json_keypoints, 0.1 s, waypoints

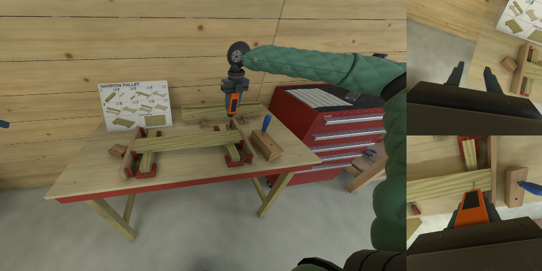R 705 -240 254, -3 -1 -100, 8 -100 1, 42. L 599 599 301, 54 4 -84, 8 -100 1, 46. Base. Head -9 39. Camera 144 -11 553, 76 -12 -63, -16 -99 0
{"right": {"points": [709.4, -238.3, 373.5, 703.0, -208.7, 253.3, 707.9, -270.3, 253.8]}, "left": {"points": [533.4, 594.1, 401.6, 601.3, 566.0, 301.2, 596.0, 631.6, 300.8]}, "base": [0.0, 0.0, 0.000], "head": [-0.156, 0.681]}

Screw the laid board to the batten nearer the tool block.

{"right": {"points": [710.0, -238.7, 375.0, 702.8, -213.7, 255.0, 707.4, -265.5, 255.2]}, "left": {"points": [534.3, 594.6, 402.0, 601.5, 564.9, 301.6, 597.0, 630.5, 300.7]}, "head": [-0.152, 0.682]}
